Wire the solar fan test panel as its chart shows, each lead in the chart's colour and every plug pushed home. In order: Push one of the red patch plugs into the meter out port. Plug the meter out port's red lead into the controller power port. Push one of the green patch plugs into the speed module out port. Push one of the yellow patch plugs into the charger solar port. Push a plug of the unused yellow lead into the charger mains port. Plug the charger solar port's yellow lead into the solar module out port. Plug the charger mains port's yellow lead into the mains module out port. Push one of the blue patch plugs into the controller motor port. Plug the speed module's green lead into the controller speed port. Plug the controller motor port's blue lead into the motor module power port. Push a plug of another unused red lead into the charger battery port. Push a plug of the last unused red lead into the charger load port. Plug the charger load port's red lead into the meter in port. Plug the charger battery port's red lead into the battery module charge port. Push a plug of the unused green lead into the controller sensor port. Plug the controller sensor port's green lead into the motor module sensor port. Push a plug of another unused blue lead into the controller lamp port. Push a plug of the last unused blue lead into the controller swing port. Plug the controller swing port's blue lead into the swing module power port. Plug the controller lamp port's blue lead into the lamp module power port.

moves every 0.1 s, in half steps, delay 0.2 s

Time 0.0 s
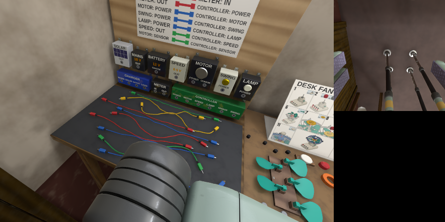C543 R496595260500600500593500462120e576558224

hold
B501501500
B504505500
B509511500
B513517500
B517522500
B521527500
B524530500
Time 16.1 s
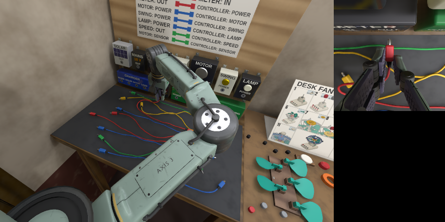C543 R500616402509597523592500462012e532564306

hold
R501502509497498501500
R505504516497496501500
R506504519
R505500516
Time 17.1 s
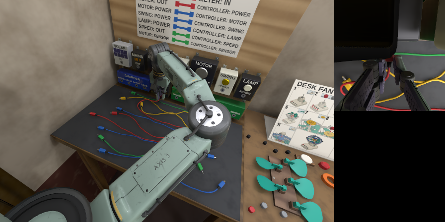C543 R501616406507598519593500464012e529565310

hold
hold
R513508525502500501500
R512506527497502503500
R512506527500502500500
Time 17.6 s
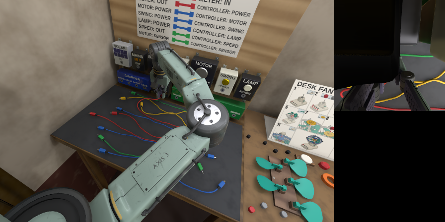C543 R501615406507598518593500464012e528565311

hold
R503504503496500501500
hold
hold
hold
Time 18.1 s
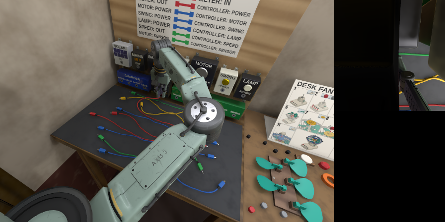C543 R501615407505599513593500463012e527566314

hold
hold
R501502504
hold
hold
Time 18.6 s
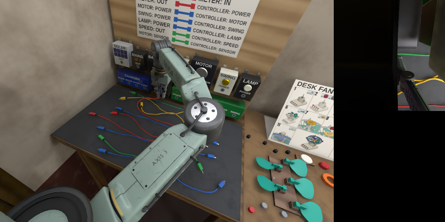C543 R501615407505599514593500463012e527566314

R499502497
R497502491500500500500
R496502488509500497500
R497502491521502492500
R497502491527502490500
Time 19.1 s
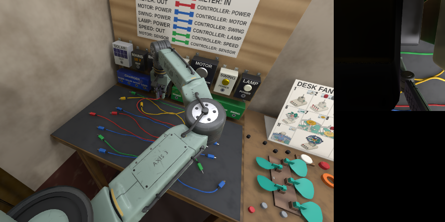C543 R501616406506599514593500463012e527566313

R497502491524502491500e521486461
R497502495515500494500
hold
hold
R503500503504498499500
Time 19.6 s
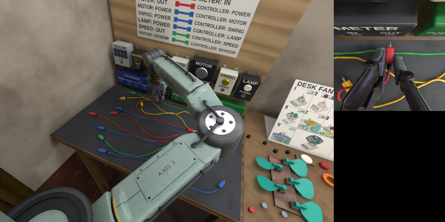C543 R500616404513594532592500462012e533563304

R504498506509496497500
R506498508
R505500510503498499500
R505502510
R503500509
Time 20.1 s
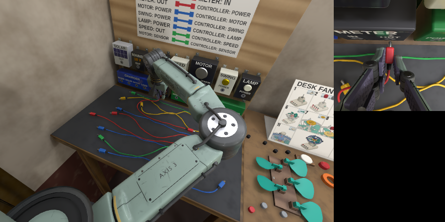C543 R501616405514592536593501464012e534564302

R502500507
hold
hold
R504500508
R506500513
R507500517
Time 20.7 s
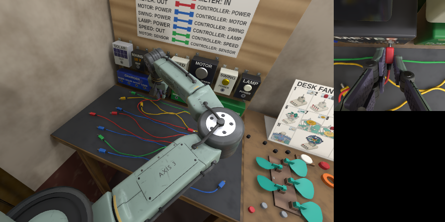C543 R501616406514592536593500464012e534564303

R509500518
hold
hold
R504500508
R500502500
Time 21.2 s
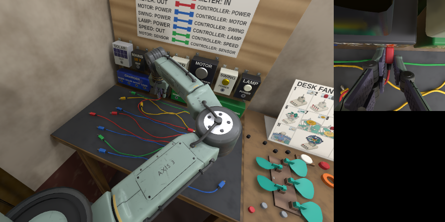C543 R502616408513593535593500464012e533565305

hold
R500500500
hold
hold
R502500501500500500540
R501500503500500500540
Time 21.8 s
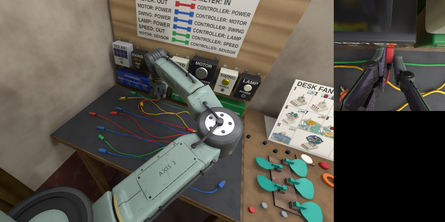C543 R502616408514592537593500464012e533565304

R501498503500500500540e497494501
R498496499500500500537e499492497
R494486487
R490476473500504500500e506496487
R493476462498522499500e505500491
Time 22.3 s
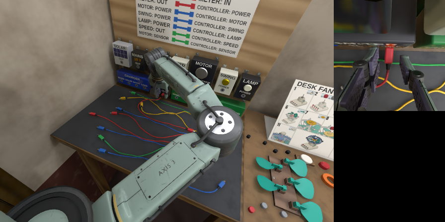C543 R502615407514592536593500464037e533564304

R500484454496540501500e505508497
R521490444493554502500e508512496
R541494438491562501500e506498487
R552496437491568501500e504484480
R553496440492568504500e505482478
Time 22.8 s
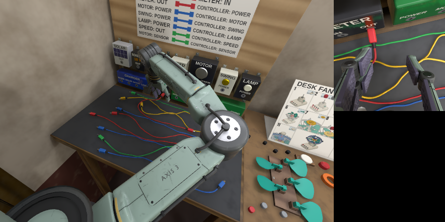C543 R504610395523593527577499436054e535565302

R557496441492568506500e509486473
R557496443492566506500e508488475
R555496442494566506500e509490473
R555498440496566507500e512494468
R557504443496566507500e509488465
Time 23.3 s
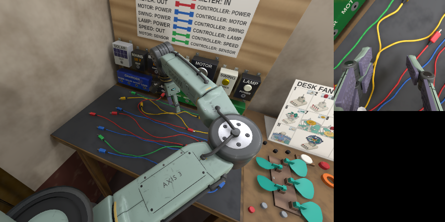C543 R519609379529596504524496403054e537561295

R551510447496564507500e509488465
R536522461498556506500e509500478
R520528477499542504500
R509522490499522502500
hold
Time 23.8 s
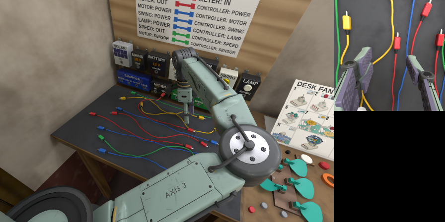C543 R531612366520597487468494405054e540559286

hold
hold
R499508496503500499530
R499516489504498499500
R500518487505498497500
R500518487505498497500
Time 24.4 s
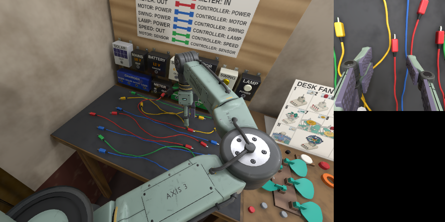C543 R532615365519597486463494407054e541561285

R499518489507498498500
R501518490
R502522492503500499500
R506528496
R505522497
